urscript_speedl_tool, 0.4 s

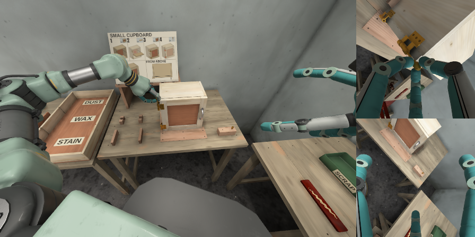R 254 181 200, -25 67 70, 89 -12 44, 142, tips 0 -82 147, 71 41 147, -71 41 147. L -114 386 525, 49 82 29, -6 -30 95, 11, tips 0 15 147, 11 -6 147, -12 -7 147. Base. Head 19 45. Camera 663, 0 71 70, 100 0 0

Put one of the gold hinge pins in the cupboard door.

speedl(in_tool([0.000, 0.000, 0.000, 0.00, 0.00, 0.00]), a=5) # right
rq_move(0) # right
set_thumb([0.000, 0.000, 0.000]) # right
set_index([0.000, 0.000, 0.000]) # right
set_middle([0.000, 0.000, 0.000]) # right
speedl(in_tool([0.000, 0.000, 0.000, 0.00, 0.00, 0.00]), a=5) # left
rq_move(202) # left
set_thumb([0.000, 0.023, 0.001]) # left
set_index([0.021, -0.013, 0.001]) # left
set_middle([-0.018, -0.010, 0.001]) # left
set_base([0.000, 0.000, 0.000])
set_head([0.00, 0.00])
